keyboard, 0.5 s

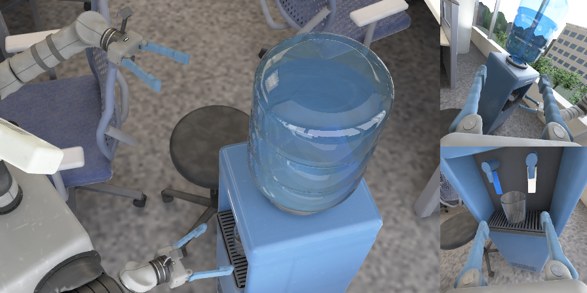R 13 1474 651, 82 31 49, 51 0 -86, 124. L -103 1137 982, 86 7 -50, -47 -25 -85, 124. Camera 2227, 1 83 55, 100 -2 0

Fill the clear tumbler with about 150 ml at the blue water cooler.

R> d4 f8 w4 e3 j1
